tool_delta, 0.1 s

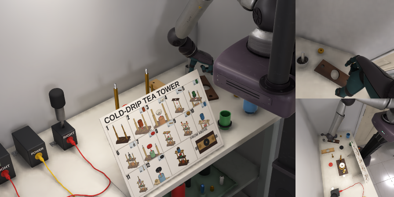R 179 1085 1645, -1 100 2, 97 0 23, 52, tips 15 1 125, 15 92 125, 6 43 74, -10 40 66, -21 39 59. Base. Camera 1170, -3 59 81, 100 5 0

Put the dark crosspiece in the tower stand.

R509520533500498498501t500500500i500501500m500500500l500500500 B500500500
